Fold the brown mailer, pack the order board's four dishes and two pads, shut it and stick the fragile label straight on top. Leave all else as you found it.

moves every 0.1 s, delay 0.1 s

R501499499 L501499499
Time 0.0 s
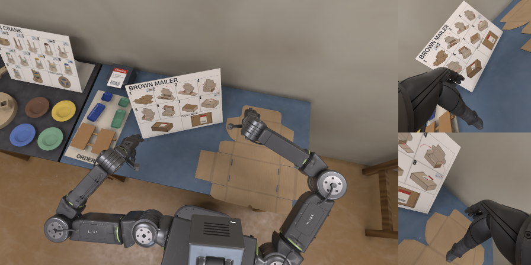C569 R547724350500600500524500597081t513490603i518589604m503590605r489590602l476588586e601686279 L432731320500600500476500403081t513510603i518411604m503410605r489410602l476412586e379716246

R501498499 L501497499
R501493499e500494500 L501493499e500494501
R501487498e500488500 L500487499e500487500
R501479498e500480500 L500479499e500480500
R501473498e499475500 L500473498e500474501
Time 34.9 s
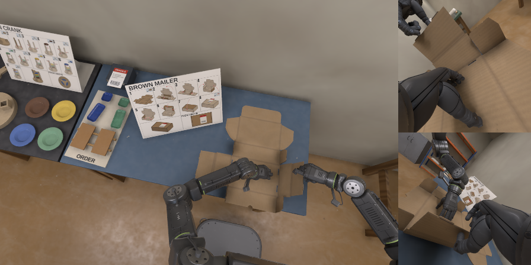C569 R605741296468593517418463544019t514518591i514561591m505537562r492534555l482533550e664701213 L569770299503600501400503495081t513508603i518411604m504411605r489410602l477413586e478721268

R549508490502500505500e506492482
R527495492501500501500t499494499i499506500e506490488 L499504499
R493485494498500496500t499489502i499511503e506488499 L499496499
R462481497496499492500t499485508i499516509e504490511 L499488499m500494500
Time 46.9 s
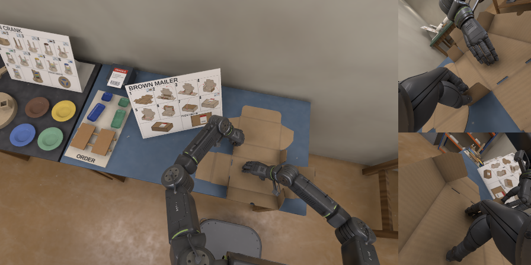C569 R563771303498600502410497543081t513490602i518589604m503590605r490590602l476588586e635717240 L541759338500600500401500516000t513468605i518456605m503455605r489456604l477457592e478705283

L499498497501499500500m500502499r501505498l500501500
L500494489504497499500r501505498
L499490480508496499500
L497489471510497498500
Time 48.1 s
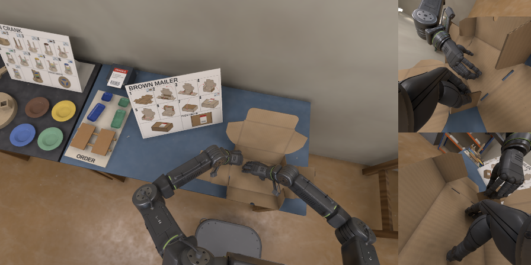C569 R563771302498600502410497543081t512490603i518589604m503590605r490590602l476588586e635717240 L538758316504595532401500513000t511468605i517457605m503456604r489456603l471458592e454709267

L496531492486500502500i500504498r501502499l509504498
L498529499483499502500r501503499l503504498
Rm500498501 L498527503485499502500t501487496l499503499
L498525504l497502499
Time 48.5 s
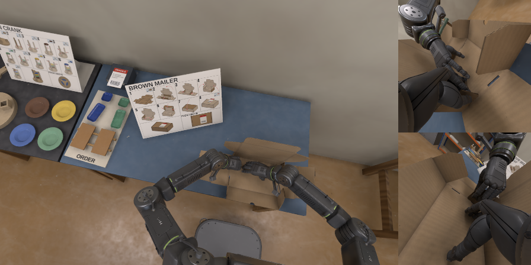C569 R563771302498600502410497543081t512490603i518589604m503591605r490590602l476588586e635717240 L537766312503598521401500513000t512468604i517457604m503456604r489456603l477457592e454711265

Rt502503500 L497520502
L497514501
Rm500497502 Lt503487496l502503499
hold
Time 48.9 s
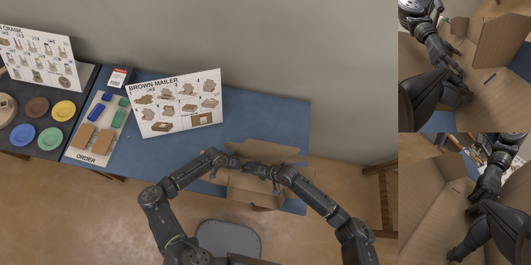C569 R563771302498600502410498543081t512490602i518589604m503591605r490590602l476588586e635717240 L537770312502599515401500513000t511468605i517458604m503456604r489456603l475457592e457712266

Rt502503501
Rm501496502
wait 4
Rt503503501m501496503
hold
hold
Rm501495502
Rt502504501
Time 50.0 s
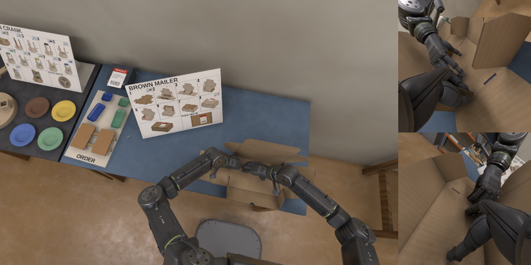C569 R563771303498600502410497543081t513490603i518589604m503590605r490590602l476588586e635717240 L537770312502599515401500513000t511468605i517458604m503456604r489456603l475457592e457712266

hold
hold
Rt503503501
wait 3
Rm501495502
hold
R500509499
R500501499
R499490496
R492474481498497498500
R483459464499495498500t499499500
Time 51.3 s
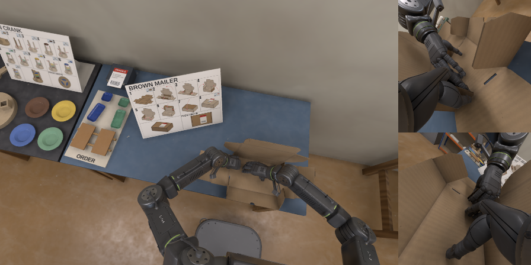C569 R563769302499600501410499543081t515492603i518589604m504587607r490590602l476588586e635717240 L537770312502599515401500513000t511468605i517458604m503456604r489456603l475457592e457712266

R476459446499494499500t498497500m500502499
R472468434499495499500m499504498
R470481427
R469491424499498500500t499500500
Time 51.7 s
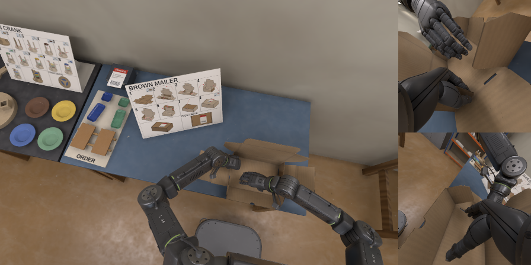C569 R556757285500600501407500538081t514489603i518589604m504588606r490590602l476588586e639716237 L537770312502599515401500513000t511468605i517457604m503456604r489456603l475457592e457712266

R469498423
R469507426
R470527445
R472544469
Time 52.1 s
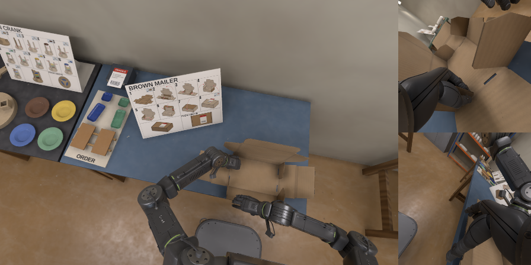C569 R546758260500600501407500537081t513490603i518589604m503589605r490590602l476588586e637723228 L537770312502599515401500513000t511468605i517457604m503456604r489456603l475457592e457712266

R482540493
R492522510
R500501518e500496513
R503488522
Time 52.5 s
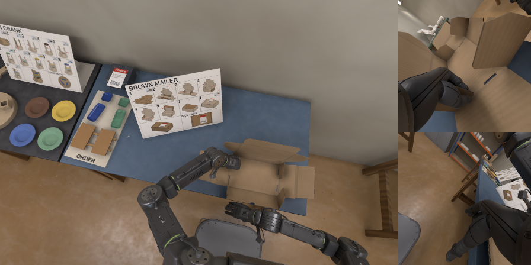C569 R541768257500600500407500536081t513490603i518589604m503589605r490590602l476588586e632728223 L537770312502599515401500513000t511468605i517457604m503456604r489456603l475457592e457712266

R505484524
R505484526l499500500
R506487529l497500500
R506490530
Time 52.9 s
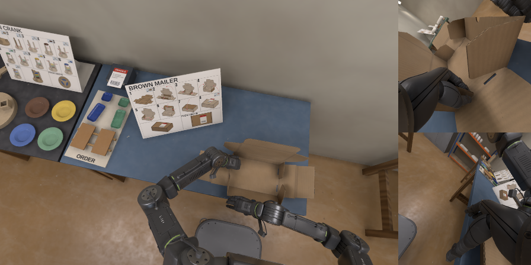C569 R542763264500600500407500536081t513490603i518589604m503589605r490590602l480588585e633725229 L537770312502599515401500513000t511468605i517457604m503456604r489456603l475457592e457712266

R506494528l495500500
R505497524 L498510500500499500500
R504499517l494501500 L498510499507499499500e494500494
R502500510l494499501 L497510497516500498500
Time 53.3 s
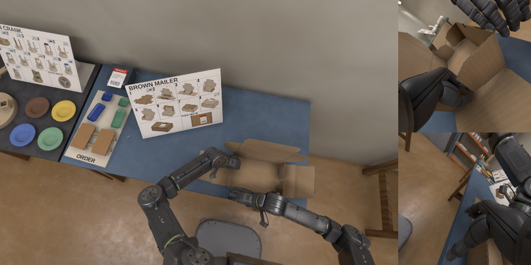C569 R544761272500600501407500536081t513490603i518589604m503589605r490590602l479588585e633723234 L537770312502599516401500513000t511468605i517458604m503456604r489456603l475457592e457713266

Rl494501500 L497510495522500497500
L496510495525500497500
Rl496500500 L496509495526500498500
L497507495525501500500
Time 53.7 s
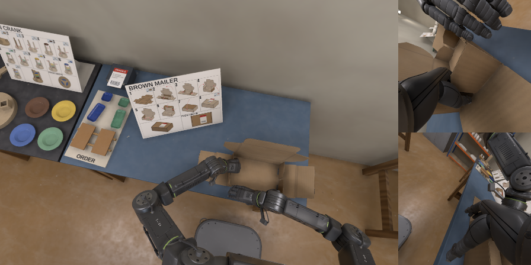C569 R544761273500600500407500536081t513490603i518589604m503589605r490590602l476589585e633722235 L537770312505592539401500513000t510469605i517458604m503456604r489457603l475457592e453713262

Rl497499500 L497507497518501501500
R503497501t500502501i500497501m500497500r500497500l499496503
R515481495500501500500t500508501i500492501m500491500r500492500l500493504
R531464489500502501500t500512501i500488501m500488500r500489500l501491505
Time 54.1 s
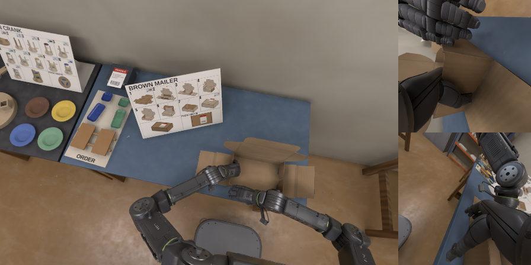C569 R544760273500600500407500536081t513491604i518588605m503588605r490588603l476587586e633722235 L537770311505583555401497513000t510469605i517458604m503457604r489457603l476458592e450715256

R550458488501503503500t500511501i500488500m500488500r500489500 L498506500
R564461491502504505500i500489500m500488500r500489500l501493503
R574469496503504507500t500504499i500496500m500495500r500490500l500491502
R578474500503504507500t500503498i500495500m500495500r500496500l500496501
